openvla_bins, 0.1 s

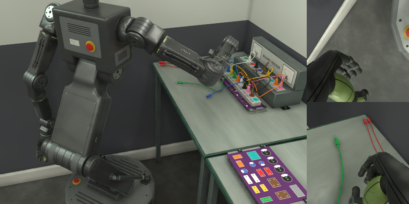R 285 -137 1646, 0 88 48, -58 -39 72, 12, tips 17 28 107, 17 66 108, 6 43 74, -10 40 66, -22 39 59. L -597 319 1748, -6 96 -26, 30 -24 -92, 36, tips 15 -21 124, 21 -72 126, 4 -73 125, -12 -73 122, -27 -75 109. Base. Camera 1668, -1 -83 -55

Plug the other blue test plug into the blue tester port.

132 139 119 122 119 134 32 128 128 128 128 128 128 128 128 128 128 128 128 128 128 128 128 128 128 128 128 128 97 128 128 128 128 128 128 128 128 128 128 128 128 128 128 128 128 128 128
